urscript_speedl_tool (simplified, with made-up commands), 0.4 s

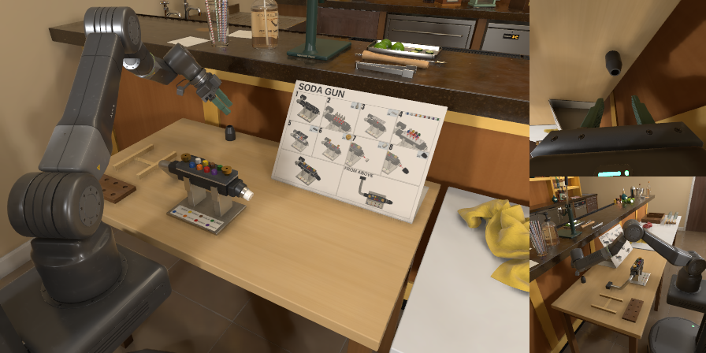R -139 511 1255, 63 78 4, 3 -7 100, 50. Base. Camera 1416, -1 54 84, 100 2 0

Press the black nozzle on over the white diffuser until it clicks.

speedl(in_tool([0.064, 0.004, 0.075, 0.11, -0.23, -0.12]), a=5)
rq_move(139)
set_base([0.000, 0.000, 0.000])
